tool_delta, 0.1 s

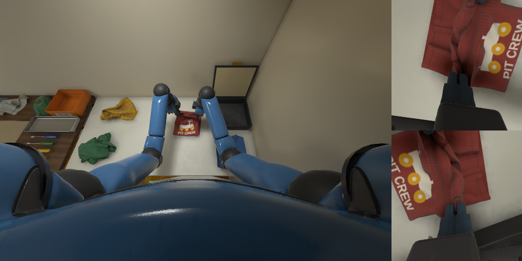R 9 688 472, -20 97 17, 14 -14 98, 4. L -115 688 481, 22 97 13, -5 14 -99, 3. Base. Head 0 63. Camera 811, 0 89 45, 100 0 0

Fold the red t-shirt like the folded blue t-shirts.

R496513514507499501497 L496487514493499498498
